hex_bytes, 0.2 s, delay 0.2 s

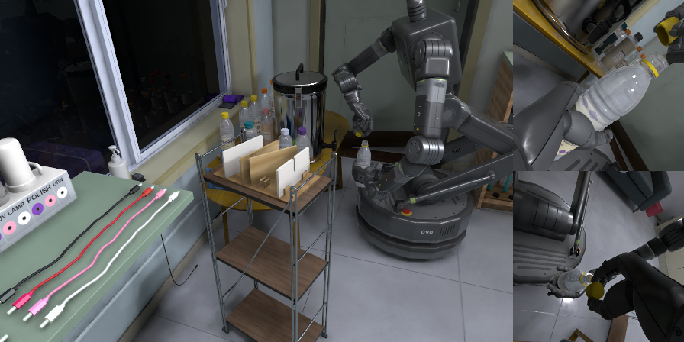R 414 694 1464, -18 98 -4, 78 12 -62, 23, tips 15 27 124, 24 65 125, 6 66 125, -10 43 56, -22 42 50. L 458 861 1481, 47 3 88, 88 1 -47, 33, tips 18 -20 125, 24 -78 128, 3 -57 120, -14 -61 120, -28 -92 108. Base. Camera 1278, -3 51 86, 100 6 0

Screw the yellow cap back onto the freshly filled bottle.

7F785480E79685E644E9F800800800800800800800800800800800800800800800800800800800800800CF4800800800800800800800800800800800800800800800800800800
